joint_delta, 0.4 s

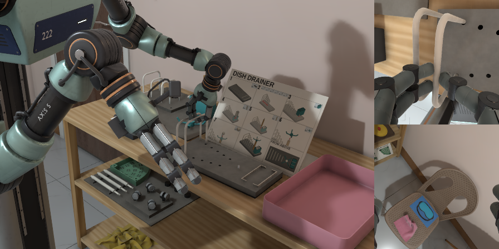R joints 8 14 136 7 -103 62, 506 -287 1231, 65 -9 -75, 41 -79 45, 126, tips 0 -75 146, 12 74 147, -12 74 147. L joints -13 44 89 34 -98 158, 267 526 941, -37 17 -91, 85 -33 -40, 4, tips 0 10 146, 12 -10 146, -12 -10 146. Torso joints 930. Base. Camera 710 -848 1606, -29 85 -43, 94 33 1

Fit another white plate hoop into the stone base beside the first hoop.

Ri500500500m500500500 L501492494491505497497t500492496i500506498m500507497 B500500500
